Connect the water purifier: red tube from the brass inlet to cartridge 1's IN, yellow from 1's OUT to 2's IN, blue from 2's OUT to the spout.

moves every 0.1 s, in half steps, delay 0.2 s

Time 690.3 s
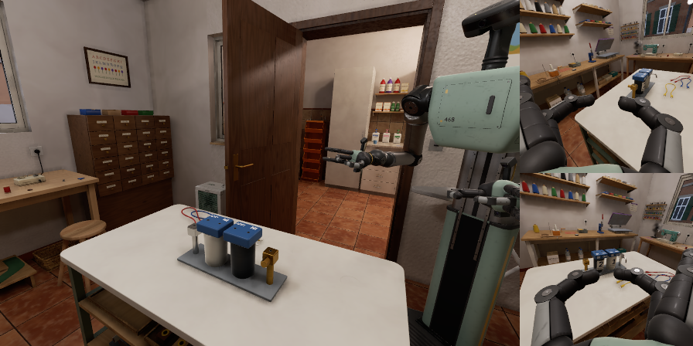C515 R580549487416500445446483582019t500481629i523603629m500518630r477603629e700556573 L624548385403500477478518596031t500526629i523397629m500476631r477397629e747530355

B502477517
B501482514
B501486510
B501491507
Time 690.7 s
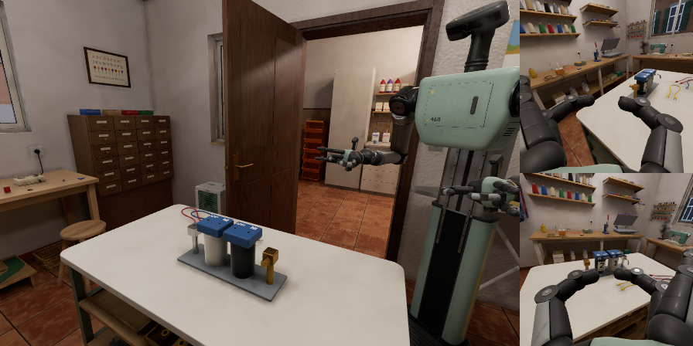C515 R575549489420500440441483579019t500481629i523603629m500518630r477603629e690556582 L624548390404500472472518594031t500526629i523397629m500476631r477397629e749530367

hold
B501496502
B504491504
B508483509
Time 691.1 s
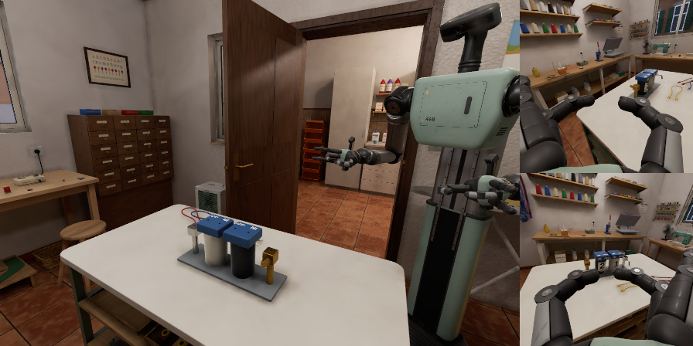C515 R573549489421500439440483578019t500481629i523603629m500518630r477603629e687556584 L624549391405500470470518594031t500526629i523397629m500476631r477397629e750530370

B512476512
B515468515
B518461519
B521455523
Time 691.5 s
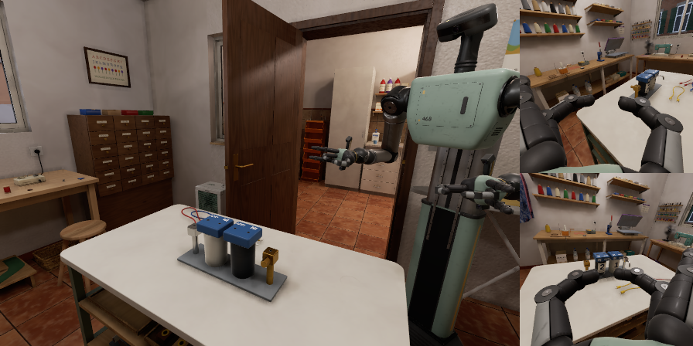C515 R567548490423500437438482576019t500481629i523603629m500518630r477603629e675556590 L621549394406500467468517593031t500526629i523397629m500476631r477397629e745530378

B524452525
B526447527
B528444528
B529441530
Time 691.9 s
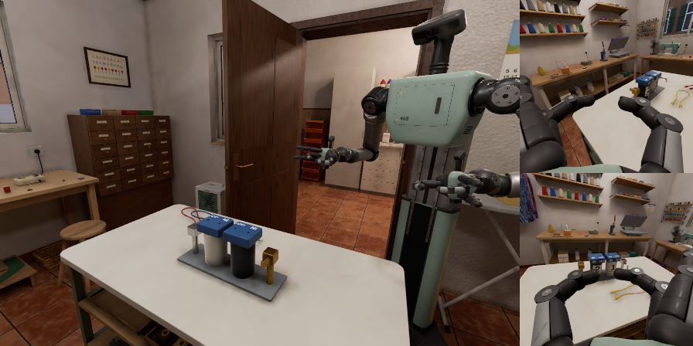C515 R549548494427500431432482572019t500481629i523603629m500518630r477603629e649556601 L610548402408500461461518590031t500526629i523397629m500476631r477397629e735530395

B531439531
B531438532
B532436532
B530439531
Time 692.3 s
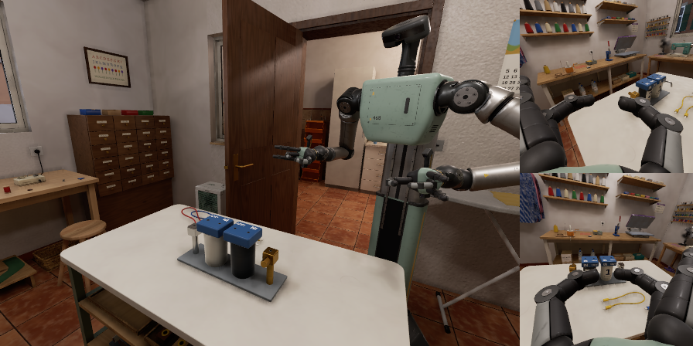C515 R526548496434500425426482565019t500481629i523603629m500518630r477603629e615556612 L595548410412500452453518586031t500526629i523397629m500476631r477397629e720530415

B529441530
B528443530
B526446528
B524450525
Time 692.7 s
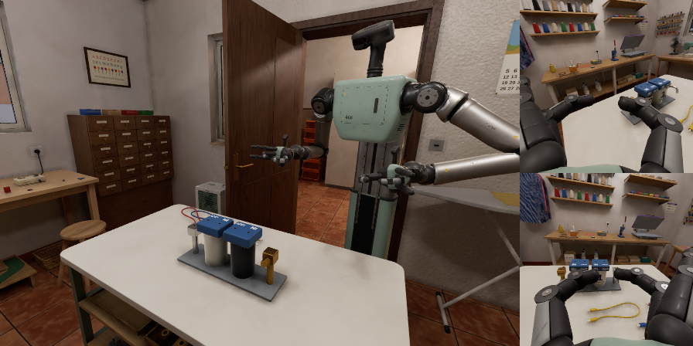C515 R502549497441500419420483558019t500481629i523603629m500518630r477603629e581556620 L579549418417500444445518582031t500526629i523397629m500476631r477397629e704530434

B522455522
B519462519
B516468516
B512476513
